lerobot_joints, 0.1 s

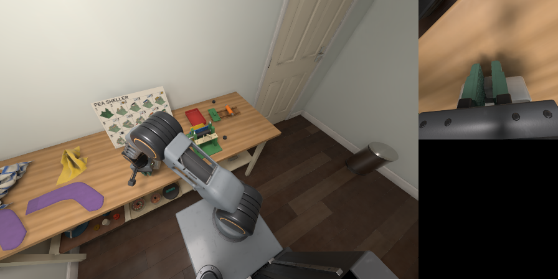R joints -33 46 96 0 37 59, 466 268 54, 1 1 -100, 43 90 1, 13. Torso joints 584. Base. Camera 8 131 756, 56 -29 -78, -46 -89 0
{"j1.pos": -33.4, "j2.pos": 46.4, "j3.pos": 96.2, "j4.pos": 0.0, "j5.pos": 36.8, "j6.pos": 58.9, "grip.pos": 14, "t1.pos": 584.2, "forward.pos": 0.0, "left.pos": 0.0, "turn_left.pos": 0.0}

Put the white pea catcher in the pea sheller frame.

{"j1.pos": -30.0, "j2.pos": 40.7, "j3.pos": 107.6, "j4.pos": -0.4, "j5.pos": 31.5, "j6.pos": 51.4, "grip.pos": 0, "t1.pos": 584.2, "forward.pos": 0.0, "left.pos": 0.0, "turn_left.pos": 0.0}
